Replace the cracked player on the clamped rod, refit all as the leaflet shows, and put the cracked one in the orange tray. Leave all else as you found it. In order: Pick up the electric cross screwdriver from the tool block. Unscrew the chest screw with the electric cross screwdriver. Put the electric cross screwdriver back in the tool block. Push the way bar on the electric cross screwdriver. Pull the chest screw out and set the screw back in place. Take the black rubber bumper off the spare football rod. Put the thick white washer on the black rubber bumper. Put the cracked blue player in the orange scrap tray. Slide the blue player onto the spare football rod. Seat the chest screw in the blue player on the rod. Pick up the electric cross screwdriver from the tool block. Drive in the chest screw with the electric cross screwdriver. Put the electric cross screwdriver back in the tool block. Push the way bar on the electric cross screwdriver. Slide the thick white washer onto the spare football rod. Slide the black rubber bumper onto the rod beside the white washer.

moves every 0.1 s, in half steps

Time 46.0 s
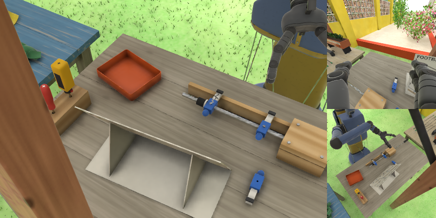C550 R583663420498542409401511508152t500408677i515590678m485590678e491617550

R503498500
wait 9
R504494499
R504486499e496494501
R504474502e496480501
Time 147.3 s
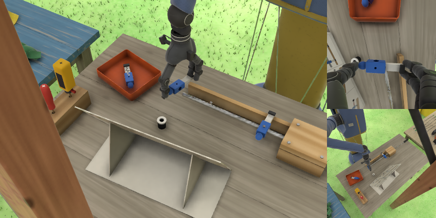C550 R504729478499600495568504573113t500429677i515566678m485563678e470591571

R476526544515456496500t500507501e483532508
R489530526510470497500m500497501e494522492
R502532509506484501500
R508530501
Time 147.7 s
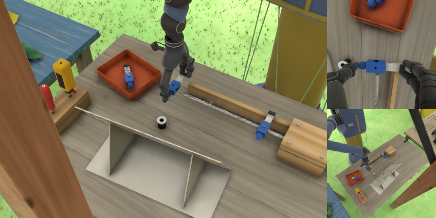C550 R502737483501600501552498585113t500428677i515566678m485563679e468596571

R510524497t500510501i500490501m500495500
R508514497t500511501m500494500
R506506498500500500500i500489501
hold
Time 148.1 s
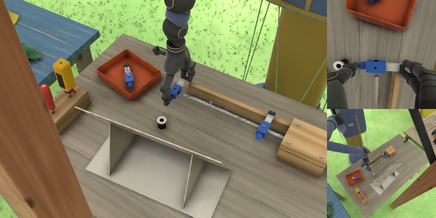C550 R503740483501600502552498585113t500429677i515566678m485562678e468599569

Rt500510501i500490500
hold
hold
hold
Rt500508501i500492501m500496500
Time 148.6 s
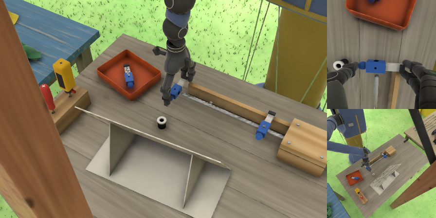C550 R503740483501600502552498585113t500429677i515565678m485562678e468599569

Rm500497500
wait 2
Rm500496500
hold
R509500498500502500500
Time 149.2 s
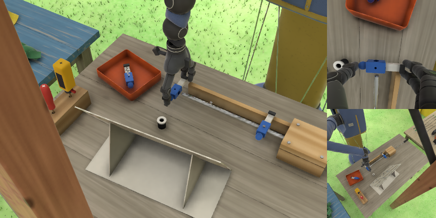C550 R503740483501600502552498585113t500429677i515566678m485563678e468599569

R518502497500504500500
R518500494
R515498493
R512498493
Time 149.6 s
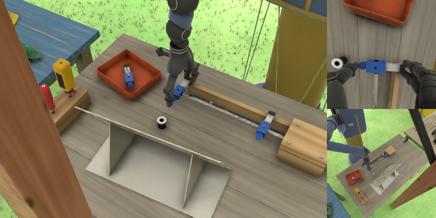C550 R506741482502600502554497584113t500429677i515566678m485563678e468600567

R509498496
R506498498
hold
Rt500508501i500490501m500495501
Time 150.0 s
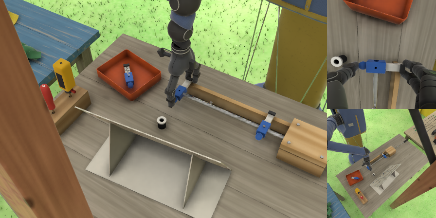C550 R507741481502600502554497584113t500429677i515566678m485563678e468600566

hold
R504498499t500509501
R512498493i500489501m500494501
R525498486t500510501m500493500
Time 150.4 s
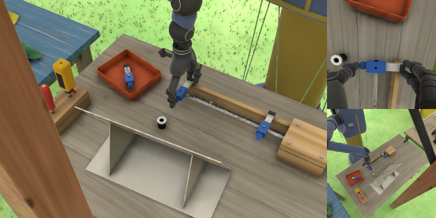C550 R509741480502600502554497584113t500429677i515566678m485563678e469600565

R534498479t500511501i500488500e516502468
R541498474e518500464
R547498472t500510501e518506461
R547498472t500509501i500490501m500495501e516506465
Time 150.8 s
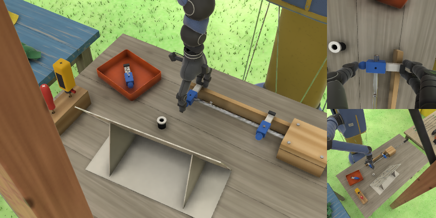C550 R518741475501600502554497584113t500429677i515566678m485563678e473600558

R545500473t500508501i500491501
R542500476t500507501m500496501
R537498479m500496500
R528498484t500508501i500490501m500495500
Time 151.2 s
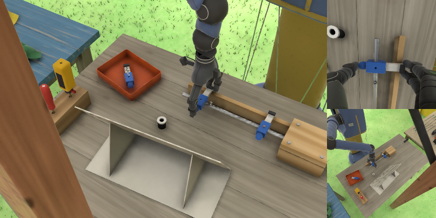C550 R526741470501600502554498584113t500429677i515566678m485563678e477600551

R517500492t500509501
hold
R503498500t500508501
hold
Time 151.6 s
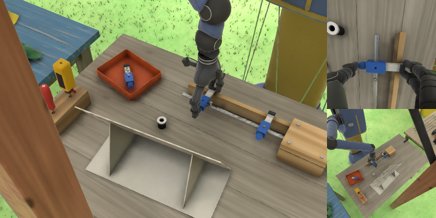C550 R527741469501600502554498584113t500429677i515566678m485563678e478601549

Rt500506501i500493501m500497501
Rt500502500i500497500m500499500
Rt500499500i500501500m500501500
Rt500498500i500502500m500502500
Rt500497500i500503500m500503500
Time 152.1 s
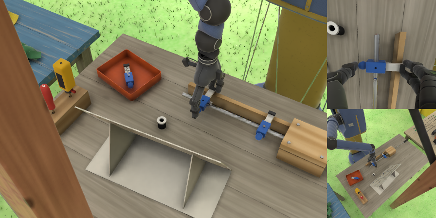C550 R527741469502600502554498584116t500427677i515568678m485564678e478601549

Rt500496500i500504500m500504500
Ri500505500m500509500
Rt500499500m500507500
Rt500501500
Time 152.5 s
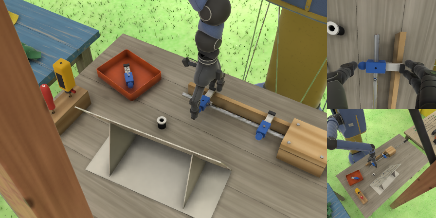C550 R527741469501600502554498584126t500424677i515573678m485572678e478601549

hold
Rt500501500
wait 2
R503486500
R503474500
R503464500
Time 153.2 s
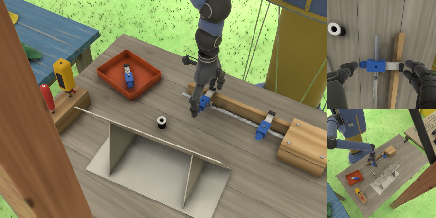C550 R527738469501600502554498584125t500425677i515573678m485573678e478599550

R503460500e504476509
R502470499
hold
hold
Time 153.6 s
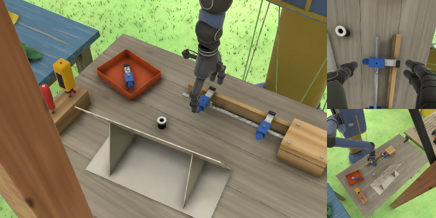C550 R527733469501600502554498584125t500425677i515573678m485573678e478595552

hold
hold
hold
R506498501
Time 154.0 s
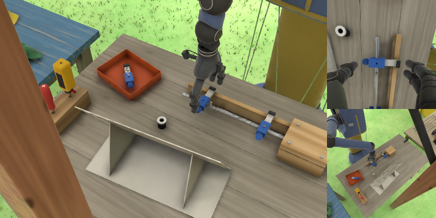C550 R527733469501600502554498584125t500425677i515573678m485573678e479595552

R506498498
hold
hold
hold
R506496498t500508500i500492500m500493500
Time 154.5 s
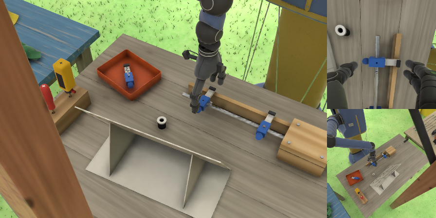C550 R527733469501600502554498584125t500425677i515573678m485573678e479595551

R506496495t500512500i500487500m500488500
R508496494i500487500m500488500
R508494494498500501500t500507500i500487500m500488500
R508494494t500504500i500487500m500488500
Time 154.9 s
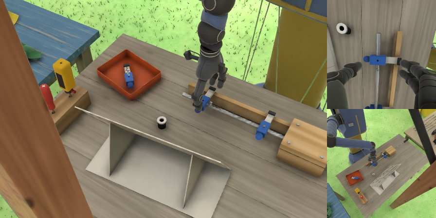C550 R528732467501600501554499584097t500437677i515556678m485558678e479595550

R508496494t500505500i500487500m500488500
R508496494t500507500i500488494m500488496
R508496494t500509500i500488488m500488490
R508496491t500509500i500487484m500487484
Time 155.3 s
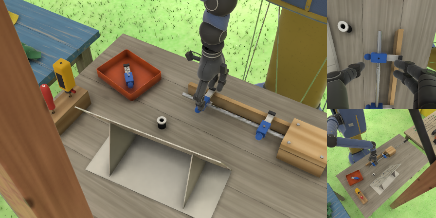C550 R529732466501600501554499584071t500446677i515539669m485541671e480595549

R508496491498498501500t500510496i500489488m500489486
R511496492t500512490i500490494m500490492
R511494492t500512485i500491498m500490497
R510496490t500512486i500490500m500488500
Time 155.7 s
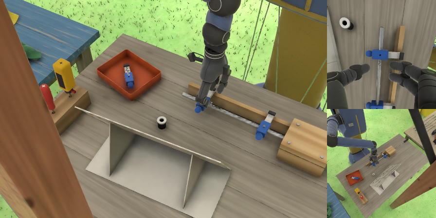C550 R531731464501600500553499585043t500462664i515526660m485527660e482595547

R508496491t500510491i500495500m500495500
R508496491498500501500t500507497i500495500m500495500
R508494491t500505500
R508498494t500505500i500498500
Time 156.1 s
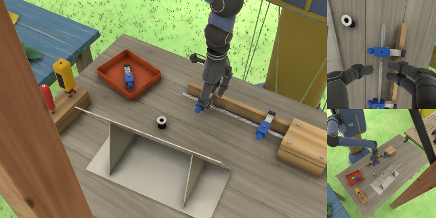C550 R532731462500600500553500585027t500471659i515520660m485521660e483595546

R506502498t500508500
R504502499t500503499i500499499m500499499
R503502500t500505498i500496498m500496498
R503502500t500500499i500499500m500499500
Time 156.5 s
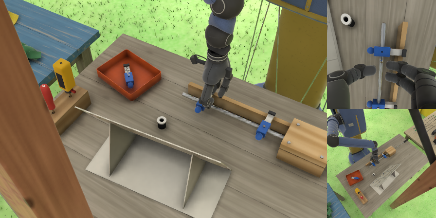C550 R532732461500600500553500585019t500477657i515518659m485519659e483596545

R504502499t500503499i500498499m500498499
R504502499t500501501i500502501m500502501
R503502500
R503500500
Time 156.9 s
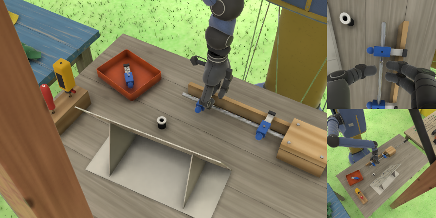C550 R533733461500600500553500585019t500478658i515519660m485520660e483596545

R503500500
hold
hold
R503500500
hold
